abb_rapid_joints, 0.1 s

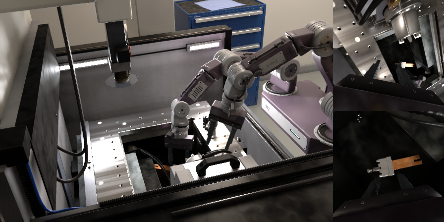R joints -9 68 64 18 40 116, 577 -50 793, 13 23 -97, 87 -50 0, 54. L joints -7 19 100 4 47 58, 479 123 1021, 23 -8 -97, 78 -58 23, 55. Torso joints 642. Camera 843 990 1728, -19 -83 -52, -97 25 -6
T_ROB_R: MoveAbsJ [-9.2,67.6,63.8,18.3,40.3,116.1], vmax, fine, tool0;
T_ROB_R: g_MoveTo 54.3;
T_ROB_L: MoveAbsJ [-6.8,19.0,100.1,4.4,47.4,57.7], vmax, fine, tool0;
T_ROB_L: g_MoveTo 54.7;
Set_torso [642.2];

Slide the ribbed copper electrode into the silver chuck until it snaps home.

T_ROB_R: MoveAbsJ [-9.1,66.8,63.5,17.7,41.3,116.6], vmax, fine, tool0;
T_ROB_L: MoveAbsJ [-6.9,19.2,100.1,4.4,47.0,59.9], vmax, fine, tool0;
T_ROB_L: g_MoveTo 51.7;
